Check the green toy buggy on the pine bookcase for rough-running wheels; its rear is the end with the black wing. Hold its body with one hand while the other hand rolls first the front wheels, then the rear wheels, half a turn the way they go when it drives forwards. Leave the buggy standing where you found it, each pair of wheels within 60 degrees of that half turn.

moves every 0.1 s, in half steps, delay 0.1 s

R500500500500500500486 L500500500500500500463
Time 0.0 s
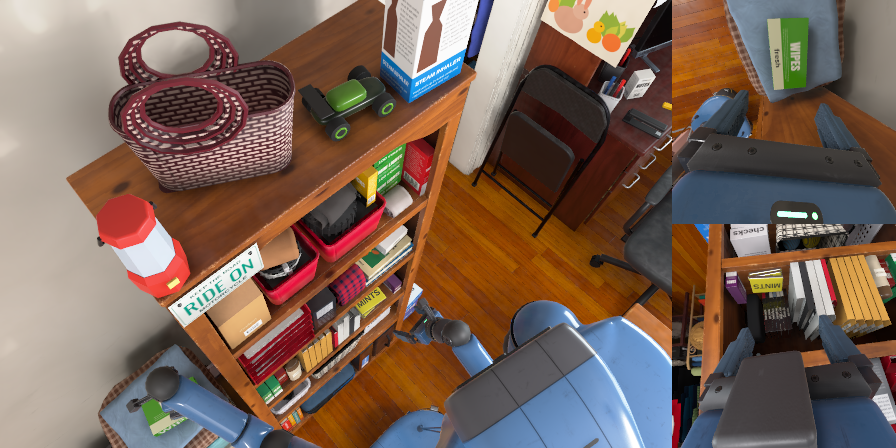C561 R548905388452577541435499424094e622864299 L386871324485599507470488595094e461844287

R501496504500500498500 L500496500
R502490512501498492500 L500490500504502501500
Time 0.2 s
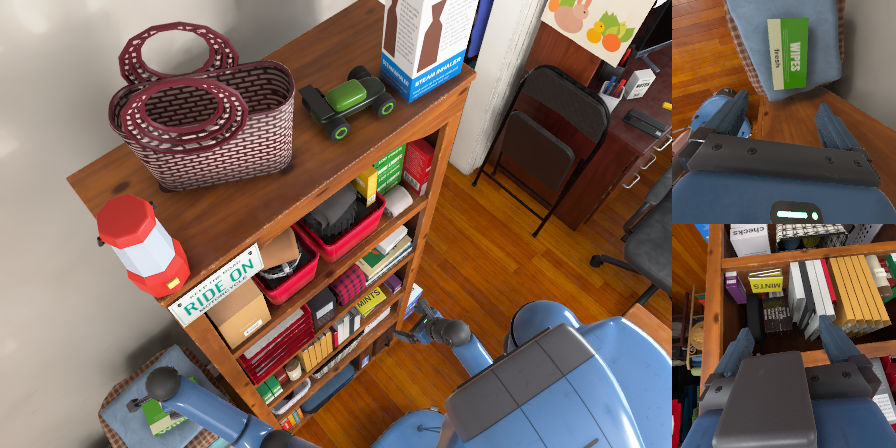C561 R548904388452578541435500424093e622864299 L386871324485599507470488595094e461844287

R504478524502498486500 L500482500509504503500
R508466537503500479500 L500476500511506502500
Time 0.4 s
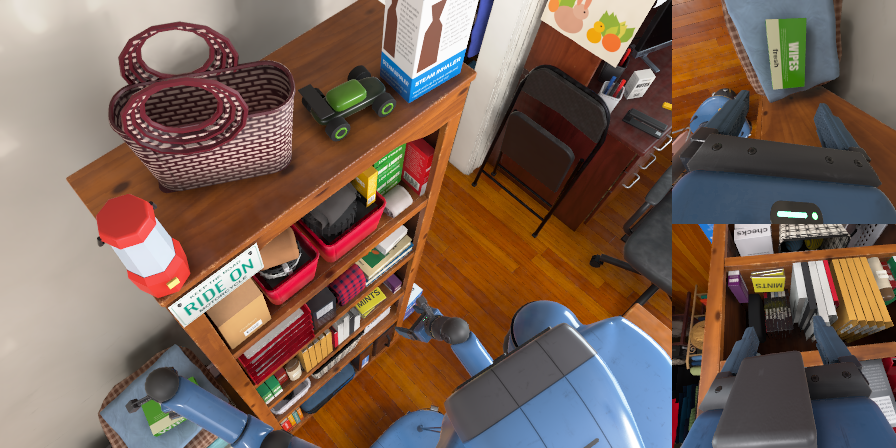C561 R548902391456580541435503424080e620866302 L386869324484598511471485595077e461845286

R517454550503500473500 L498468498513508504500
R525442561505500471500 L496460499515510506500
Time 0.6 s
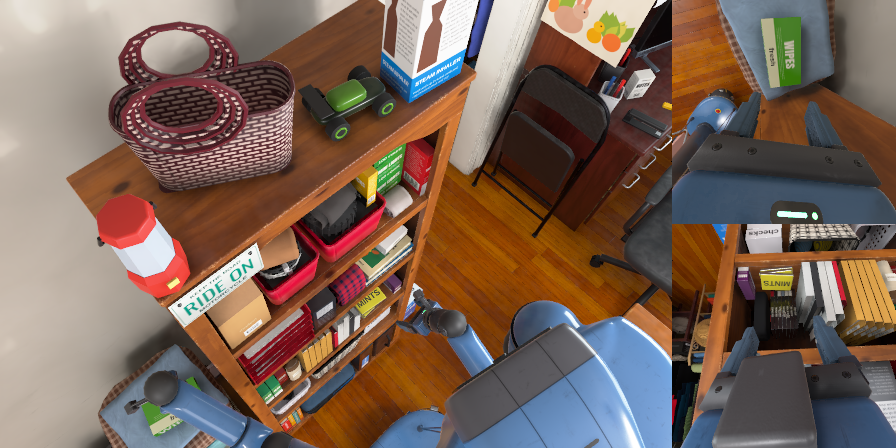C561 R550897396464583542436511424080e615869308 L386865324483597516475480595057e460845285

R534434565509502470500 L498454500519510507500
R540430566511502472500 L498448500521512506500
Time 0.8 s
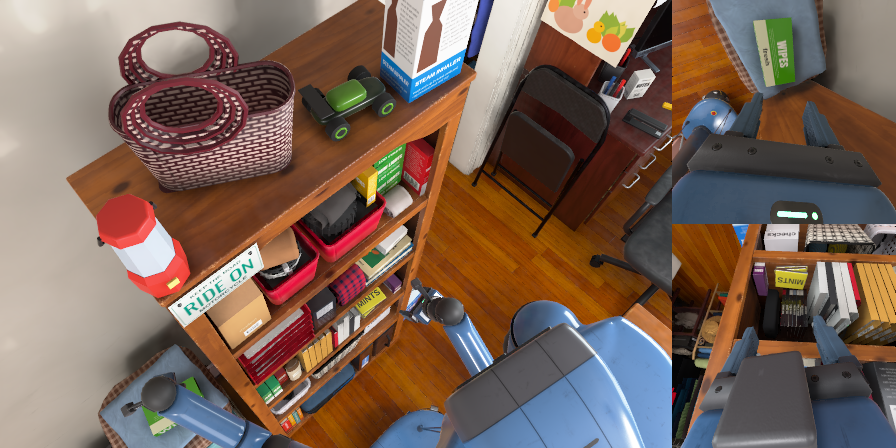C561 R553890403474585545438521425080e609872316 L386860324481595523479473594057e460845283

R546430567512498476500 L498446498521512506500
R548430567514496477500 L500444498522512508500
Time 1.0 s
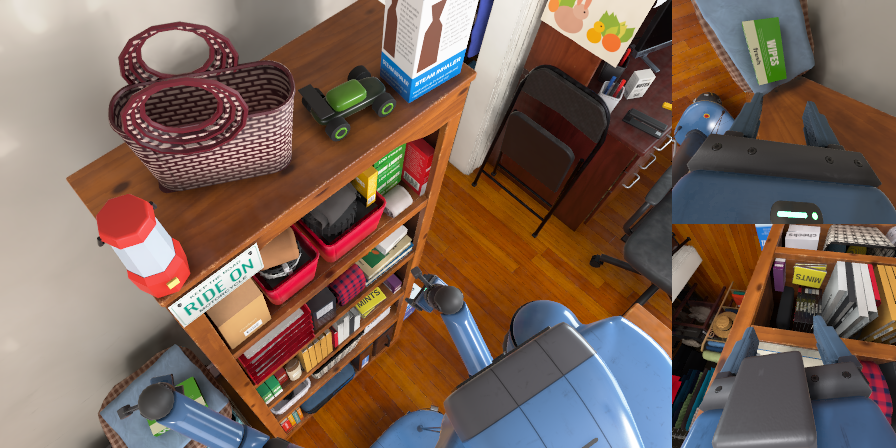C561 R558882411481585549440530425080e604873323 L385854324480593532484465592057e459845281

R550432566516494477500 L502444498520512509500
R550432566517492479500 L502444498520514509500
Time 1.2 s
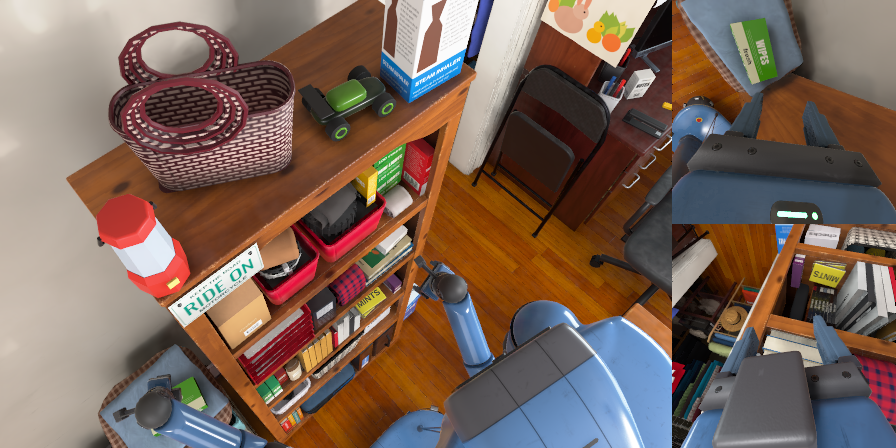C561 R564875418487584554445539426080e600874330 L386848324479589540490457590057e458845279

R550434566517488481500 L502442498521514506500
R550434566519486481500 L504442497521512506500
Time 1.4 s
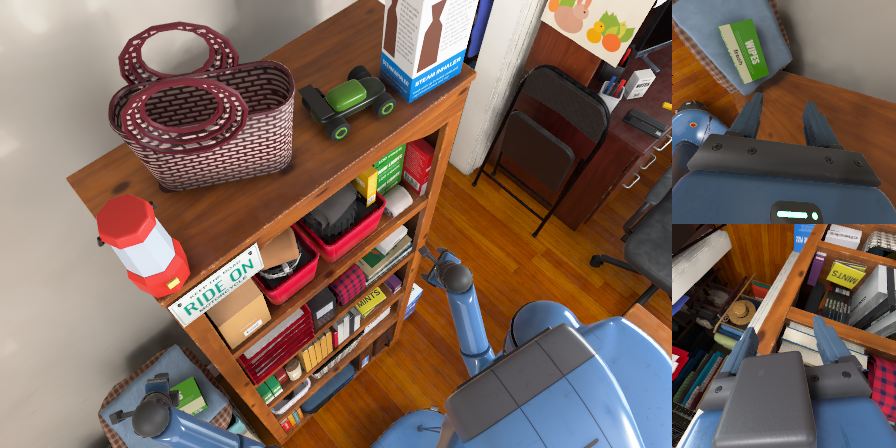C561 R569867426491581558452548426080e597873337 L386842324479585548496450586057e456844277

R549432563519486482500 L504442497521512506500
R547430561522484484500 L505438495520514509500
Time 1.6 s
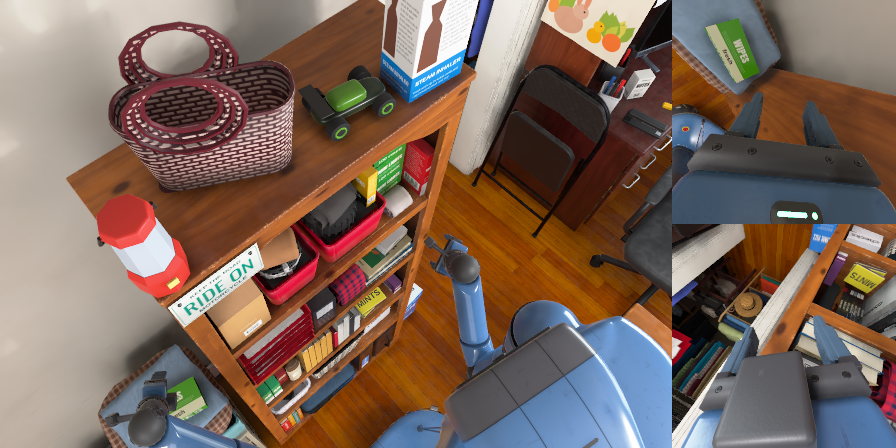C561 R575860433493577563459556428080e595873344 L386835323479580556501443582057e455843275

R542426558522482484500 L509436494520516509500
R540422554522482484500 L511436494519514507500
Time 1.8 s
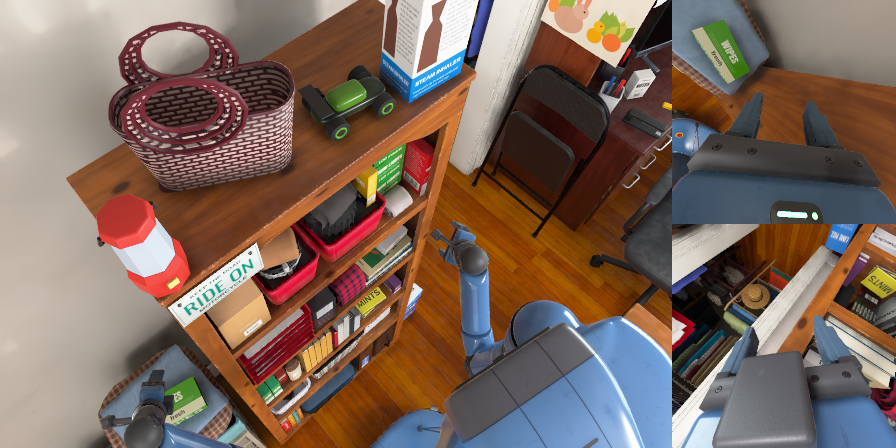C561 R580852440492572569468564430080e595872350 L387828323479575563508437577057e453842273

R535418551524482486500 L511436494519514507500
R530416548524482488500 L511434494519516507500
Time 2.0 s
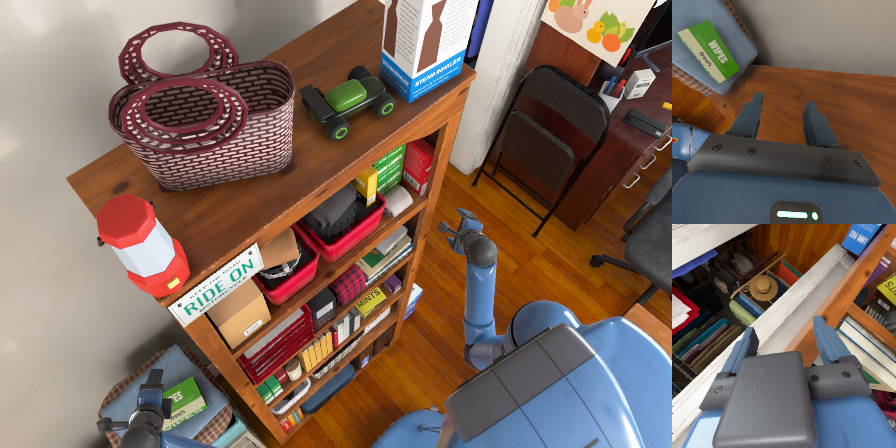C561 R584843445491566575477572434080e595870357 L388821322481569569514432572057e451840271

R528412542525482490500 L513436492517516507500
R523408539525482490500 L517434491517516507500
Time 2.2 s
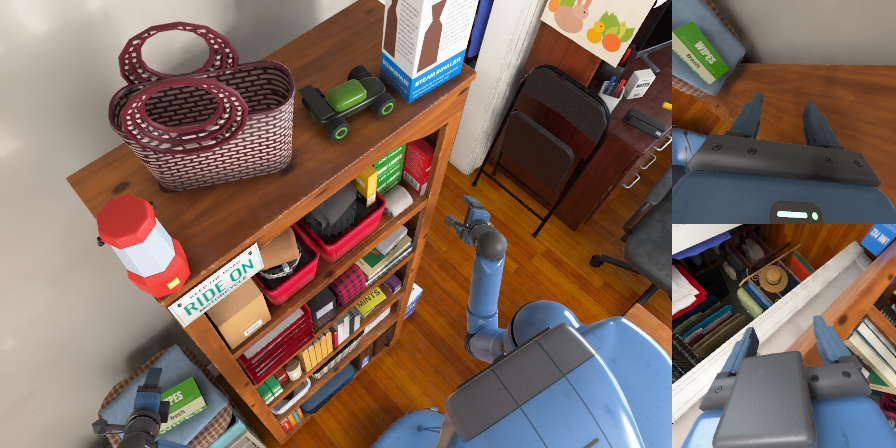C561 R587833450488559580484578440080e596868364 L390814321484564575520428566057e449838269

R520408533525480490500 L519432491517516507500
R517406526525480490500 L518432489517516507500
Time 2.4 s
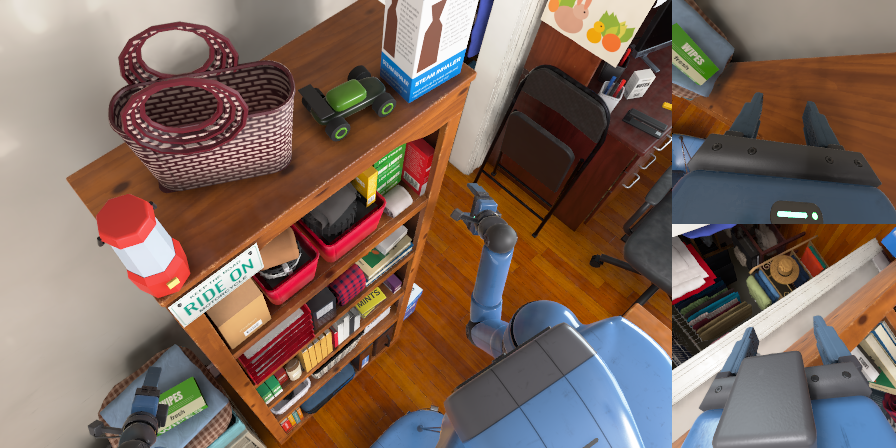C561 R589823454484552584492584446080e598865372 L392806320487558580526424560057e447836267

R512402520525482490500 L520432488515518506500
R509400515525482490500 L522432488515518506500
